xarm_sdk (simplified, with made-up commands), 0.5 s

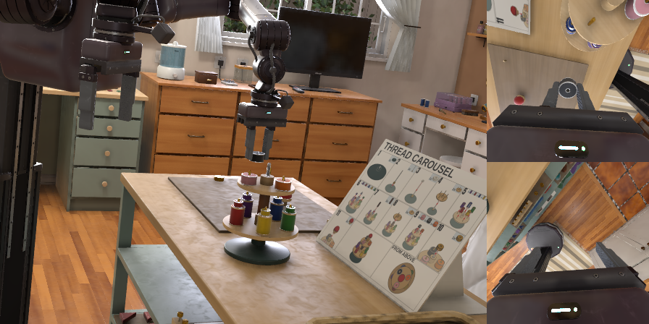R 367 -354 340, 0 0 -100, 0 -100 0, 110. L 438 257 194, 0 1 -100, -68 -73 0, 33. Base. Camera 914 -1335 542, -30 93 -22, 94 33 13
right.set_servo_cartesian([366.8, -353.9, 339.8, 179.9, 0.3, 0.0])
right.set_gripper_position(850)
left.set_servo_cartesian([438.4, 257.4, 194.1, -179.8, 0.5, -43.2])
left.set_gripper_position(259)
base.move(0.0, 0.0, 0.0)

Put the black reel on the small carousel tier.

right.set_servo_cartesian([366.1, -353.7, 339.2, 180.1, 0.3, 0.0])
left.set_servo_cartesian([498.2, 169.6, 222.3, -180.1, 0.0, -47.9])
left.set_gripper_position(182)
